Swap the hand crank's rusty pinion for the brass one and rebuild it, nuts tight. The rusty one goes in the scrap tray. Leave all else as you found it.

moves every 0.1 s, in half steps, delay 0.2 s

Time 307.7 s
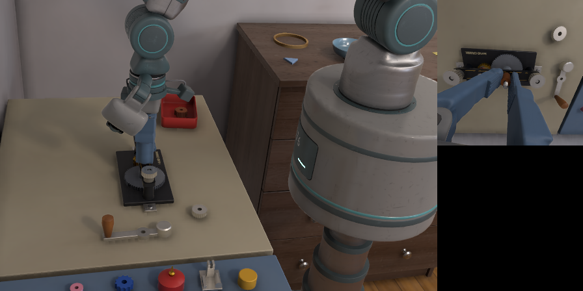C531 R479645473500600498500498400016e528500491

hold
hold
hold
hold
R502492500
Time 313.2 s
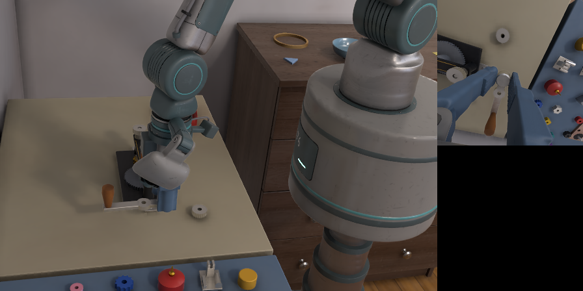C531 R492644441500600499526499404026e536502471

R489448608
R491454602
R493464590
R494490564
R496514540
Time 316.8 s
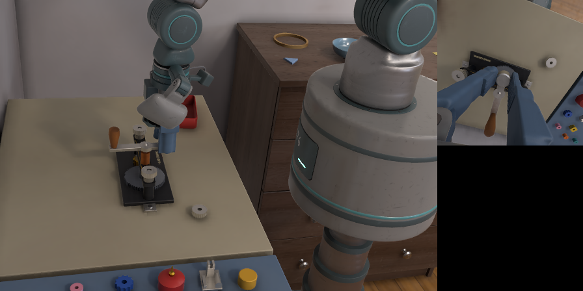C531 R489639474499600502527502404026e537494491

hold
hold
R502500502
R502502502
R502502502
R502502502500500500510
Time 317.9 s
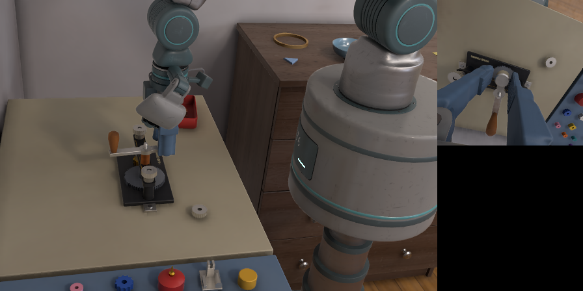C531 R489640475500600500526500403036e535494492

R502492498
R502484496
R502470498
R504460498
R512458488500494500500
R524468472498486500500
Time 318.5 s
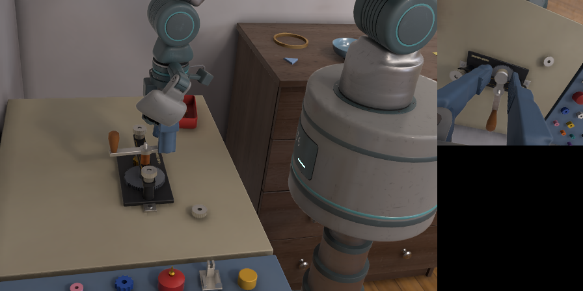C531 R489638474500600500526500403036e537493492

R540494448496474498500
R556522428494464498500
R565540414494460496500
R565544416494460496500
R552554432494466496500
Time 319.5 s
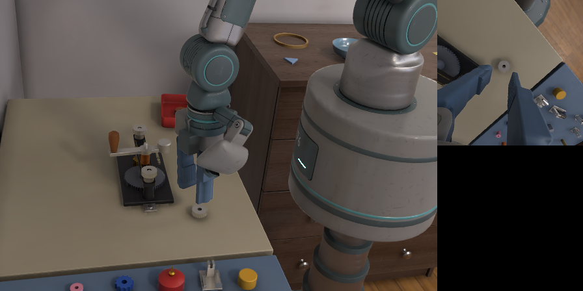C531 R508648448504600495563494423036e539498475

R502510502
R502504502
hold
hold
hold
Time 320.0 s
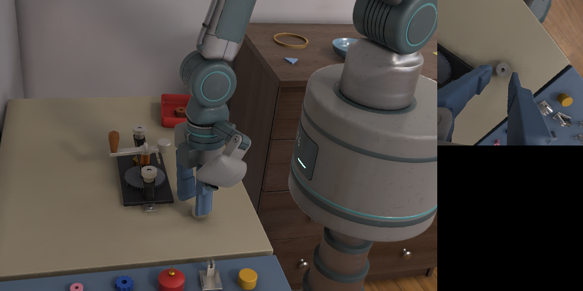C531 R508654448505600495563493423036e536502473

R502512502
R502524502
R502526502
R502518502500500502496
R502510504
R500504504500500500484
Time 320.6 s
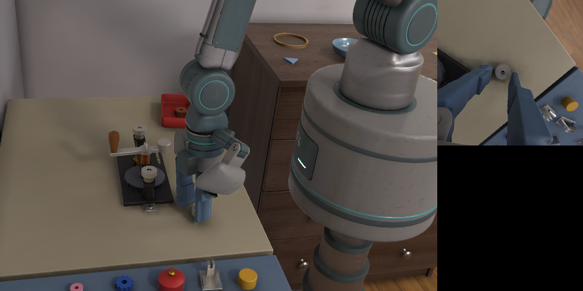C531 R508658448505600495563493423036e533505471

hold
R498498504
R500498504
R500498504500500500492
R502498502
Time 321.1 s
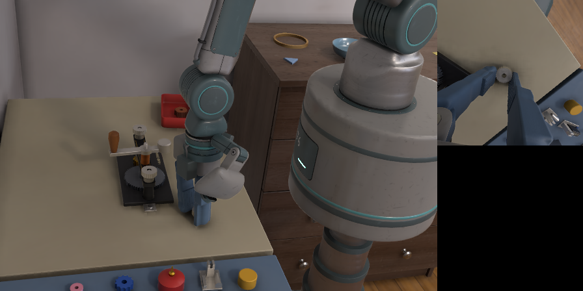C531 R508660449504600495563493423027e532506471

hold
R502496502
R502490502
R502478502
R502460502
R500446504498498502500
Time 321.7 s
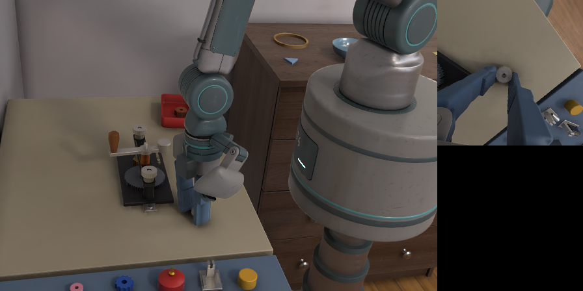C531 R508659449505600495563493423027e532505471

R490434514500494500500
R474428526500488500500
R452430540500478500500
R440438554500470500500
R432444562502468500500
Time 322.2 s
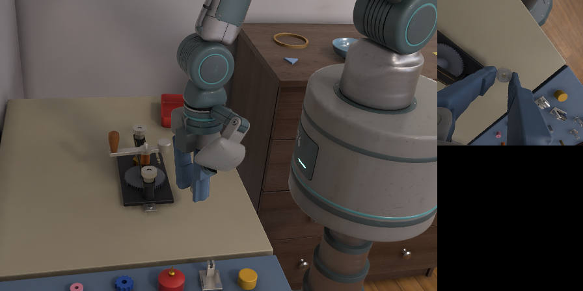C531 R505645451504600495567493426027e539496478

R432446562502468500500
R436450558502470500500
R440460552500472500500
R456486540500480500500
R474512526502488502500
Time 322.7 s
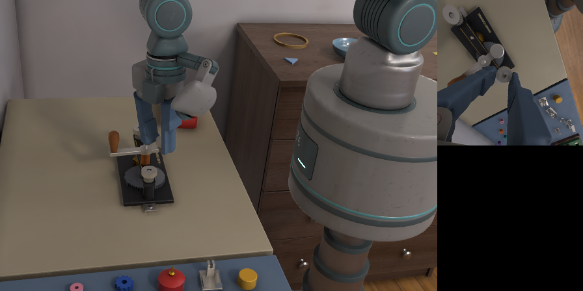C531 R488631466506600496584493447027e539492490

R490526510502494502500
R498524502
R502516502
R504508502
hold
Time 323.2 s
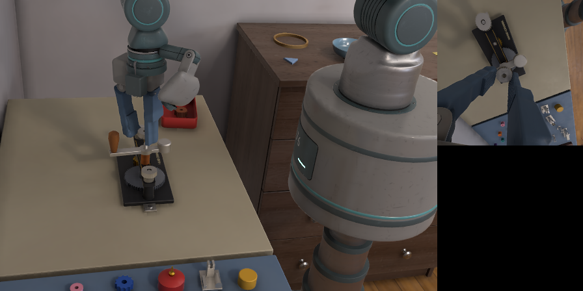C531 R481633471506600497590493456027e534495493

hold
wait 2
R502500502
R502504502
R502506502
R502506500
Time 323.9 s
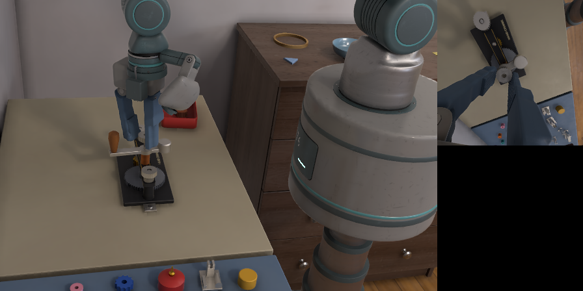C531 R482635471506600497590493456027e533496492

R502506500
R502508502
R502508502
hold
hold
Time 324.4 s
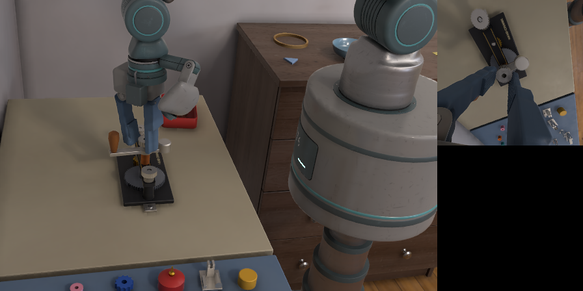C531 R481638471506600497590493456027e532497492

R496500498500544500500
R488500498500586500500
R486500498500608500500
R486500502500610502500
R486500504500610502500
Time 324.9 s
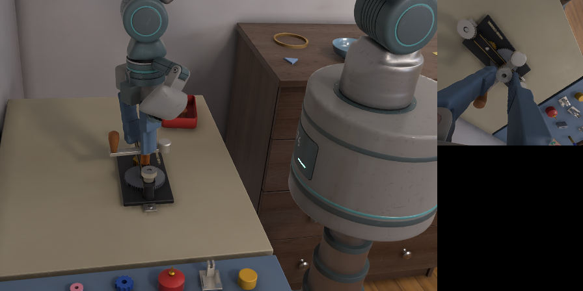C531 R480638471505600495566493425027e531497492

R486500508500610500500
R488500510500610500500
R490502512500604502510
R494502506500566502508
R498500500500520502500
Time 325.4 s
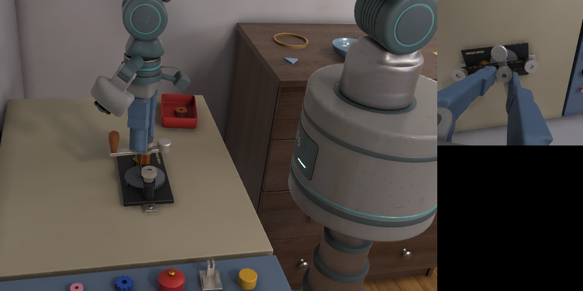C531 R476638472499600493475493403027e531497493

R504496494500460500500
R512492492500416500500
R516494490500394500500
R518496492500390500500
R520498496500390500500
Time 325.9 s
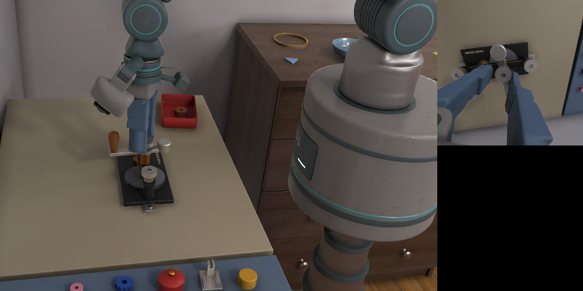C531 R477638471500600493494493400035e531497493

R520498502500390500500
R520496506500392500500
R516496508500398500485
R510498506500434500500
R500498504498482500500
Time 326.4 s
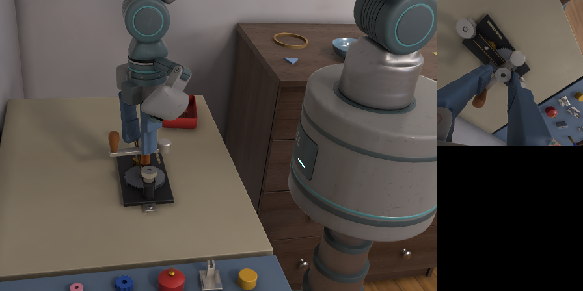C531 R481638471505600496579494439035e532497492

R494498500498540498500
R488498498500584500500
R486498500500606500492
R484498502500610500500
R486498506500610500500
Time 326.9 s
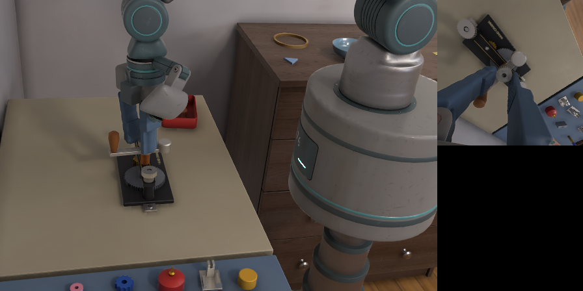C531 R480638471504600495566493425027e532497492

R486498508500610500500
R488498510500610502500
R490498512500602502510
R494498506500564500508
R498498500500518500500
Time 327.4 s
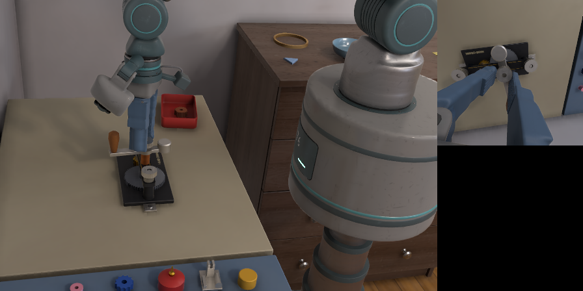C531 R476638472498600493474493404027e531497493

R506498494500460502500
R512498490500416502500
R516498490500394500500
R518498492500390500500
R520498498500390500500
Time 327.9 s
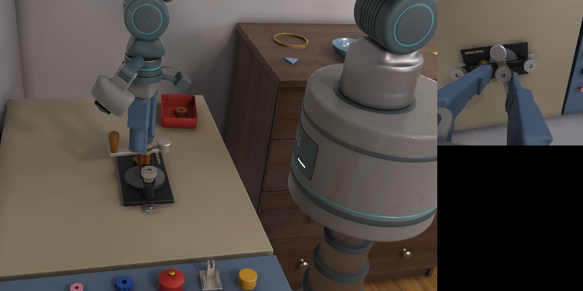C531 R477638471499600493494493400035e532497493

R520496502500390500500
R520496504500390500500
R516498506500398500485
R510498506500434500500
R500498506500482500500
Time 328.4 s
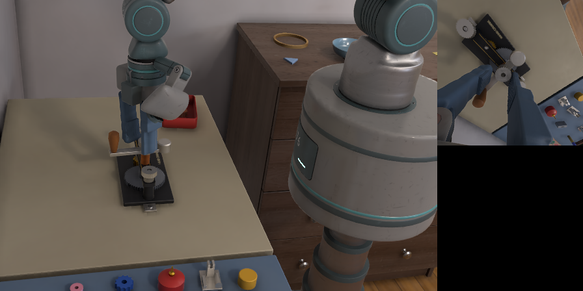C531 R481638471505600495579493439035e532497492

R492498502500540500500
R488498498500584500500
R486498500500608500500
R486498502500612500492
R486498506500610500500
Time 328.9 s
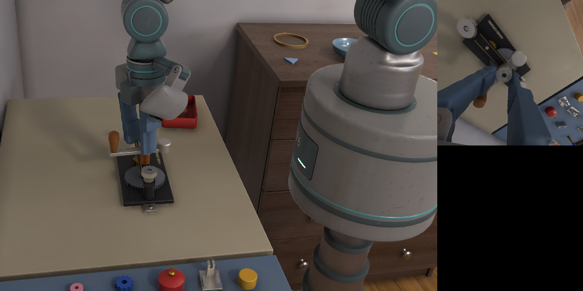C531 R480638471504600495567493426028e531497492

R488498508500610500500
R490498512500610500500
R492498512500602500510
R496498506500564500508
R500498500500518500500
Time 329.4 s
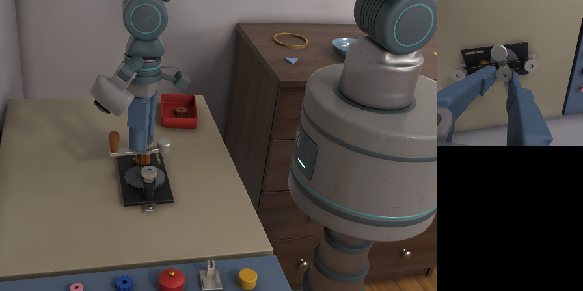C531 R476638472498600493474493404027e531497493

R504498492500460502500
R510496490500416502500
R516496490500394500500
R518498494500390500500
R518498498500390500500
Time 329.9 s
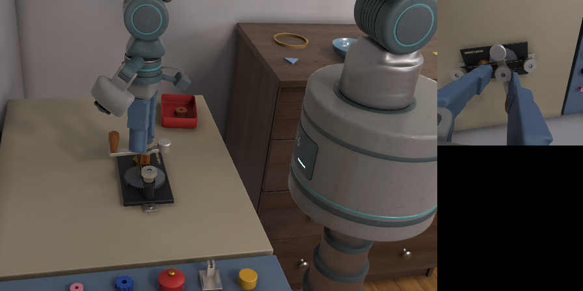C531 R477638471499600493494493400036e531497493

R520498500500390500500
R520498504500392500500
R518498506500398500484
R510498508500434500500
R500498506500482500500
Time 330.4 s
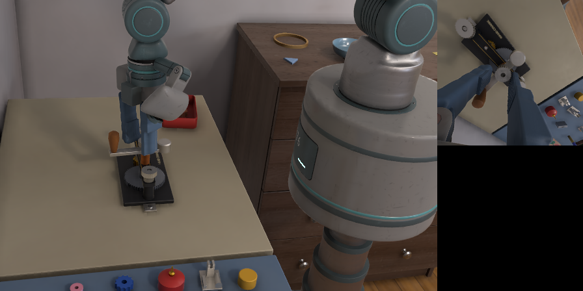C531 R481638471505600495579493439036e532497492

R494498502500540500500
R490498500500584500500
R486498500500608500500
R486498502500612500500
R486498506500612500500
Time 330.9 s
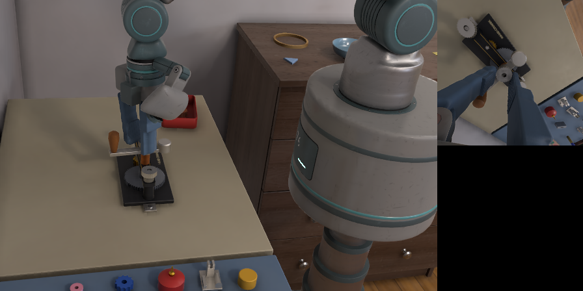C531 R480638471504600494567493426028e531497492

R488498508500612500500
R490498512500612500500
R492498512500604500510
R496498508500566500508
R498496500500526500500
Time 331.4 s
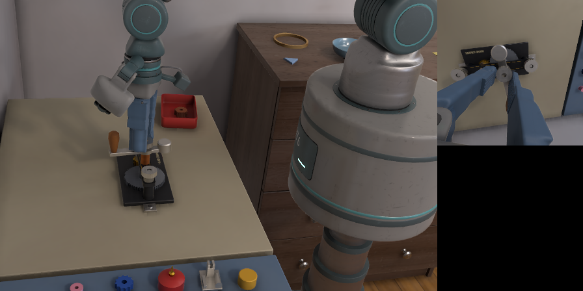C531 R476638472498600493475493403028e531497493

hold
hold
hold
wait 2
R508498496500458500500
R512498492500414502500
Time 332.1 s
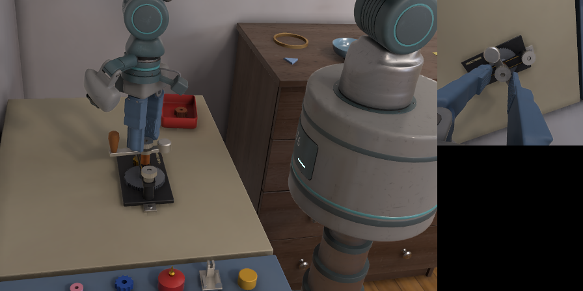C531 R475638472497600494456493410036e531497493

R516498490500392502500
R518498494500390500500
R520498498500390498500
R520498500500390500500
R520498504500390500500
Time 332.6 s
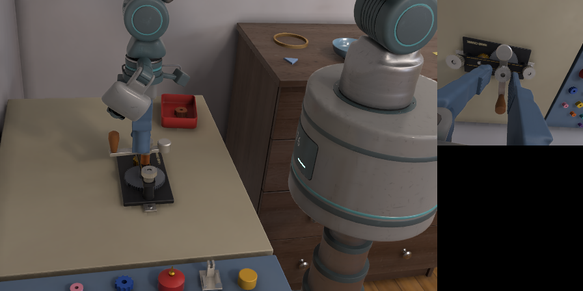C531 R478638470501600493523493403036e532497493

R518498506500398500484
R508498508500436500500
R500498506500482500500
R492496502500540500500
R488498498500584500500
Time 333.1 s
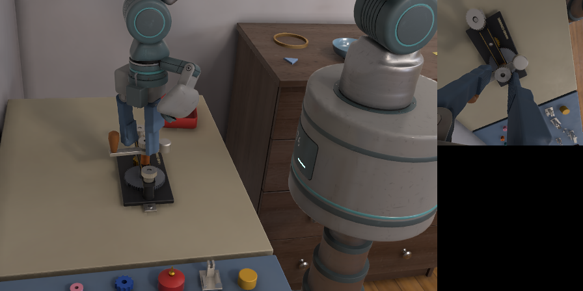C531 R482638471506600497589494454034e532497492

R486498500500606500500
R484498502500610500491
R486498506500610500500
R486496508500610502500
R488496512500610502500
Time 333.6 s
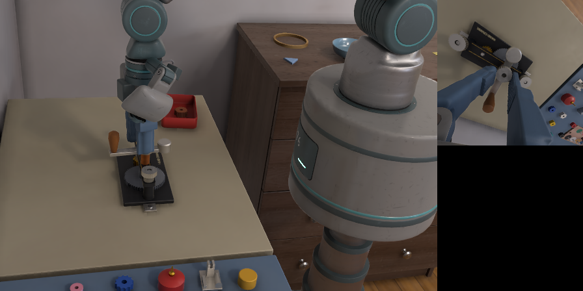C531 R479638471503600494542493409028e531497493

R490496512500602500510
R494496508500566500508
R498496500500518502500
R506498494500460502500
R512498490500416500500
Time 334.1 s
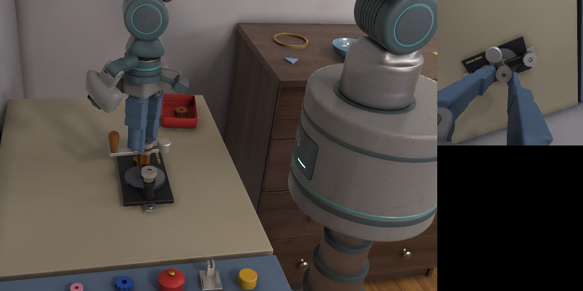C531 R475638473497600493457493410037e531497494

R516498490500394500500
R518498492500390500500
R520498496500390500500
R520498500500390500500
R520498506500390500500
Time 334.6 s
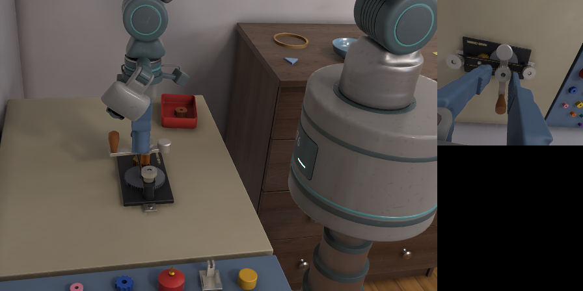C531 R478638470501600493523493403036e531497493

R518498508500398500484
R510498508500434500500
R502496504500482498500
R496496500500540500500
R490498498500584500492
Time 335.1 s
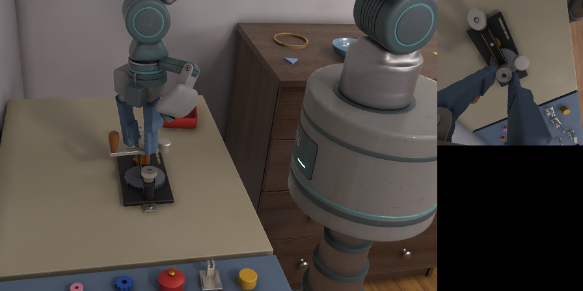C531 R481638471506600496589493455027e532497492

R486496500500606500500
R486496502500610500500
R486496506500610500500
R488496508500610500500
R488496510500610500500
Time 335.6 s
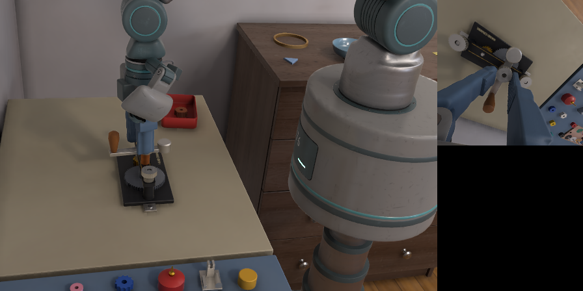C531 R479638471503600493541493409027e531497493

R492496512500602500510
R494496506500566500508
R498496500500518500500
R504498494500460502500
R512498490500416502500
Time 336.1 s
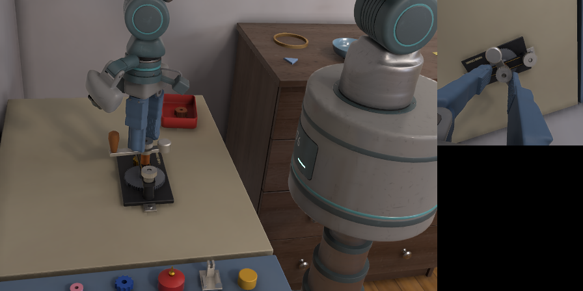C531 R476638473497600493457493410037e531497494

R516498490500394500500
R518498494500390500500
R520498498500390500500
R520498500500390500500
R520498504500390500500
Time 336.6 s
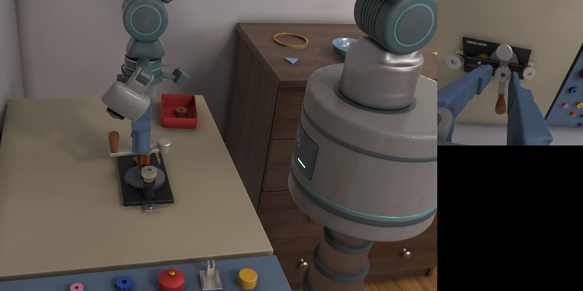C531 R478638470501600493523493403035e531497493

R516498506500398500485
R510498508500434500500
R500496506500482500500
R494498502500540500500
R488498498500584500500
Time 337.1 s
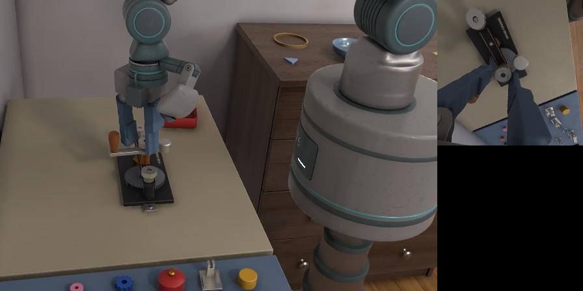C531 R482638471506600496589493455034e532497492

R486498500500606500500
R484498502500610500492
R486498506500610500500
R486498508500610500500
R488498510500610500500
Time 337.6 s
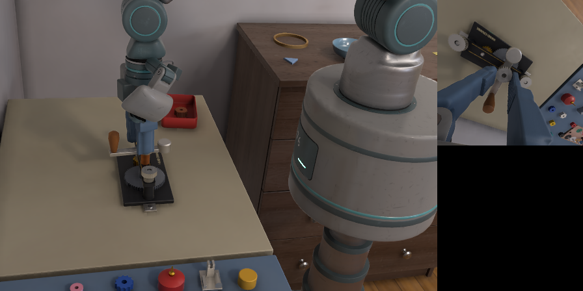C531 R479638471503600493541493409027e531497493

R490498512500602502510
R494496508502566502508
R498496500500518500500
R504498494500460500500
R512498490500416500500
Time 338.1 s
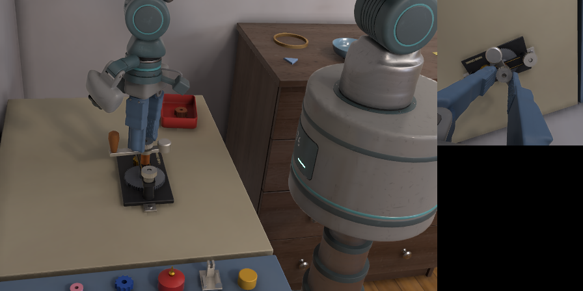C531 R476638473497600493457493410029e531497494

R516498490500394502500
R518496492500390500500
R520498498500390500500
R520498500500390500500
R520498504500390500500
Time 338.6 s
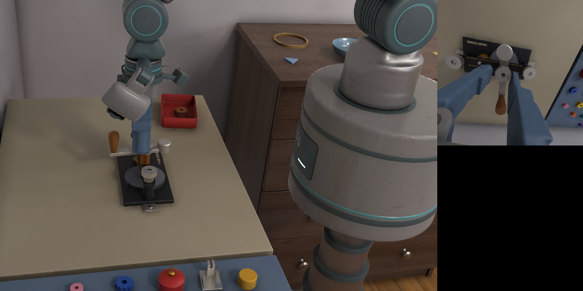C531 R478638470501600493523493403035e531497493

R516496506500398500485
R510498508500434500500
R502498506
hold
hold
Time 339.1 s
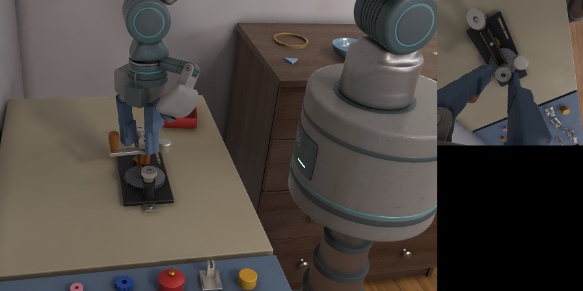C531 R482638471506600497589493455032e532497492

hold
R500498502500500500492
hold
hold
R496498500500544500500
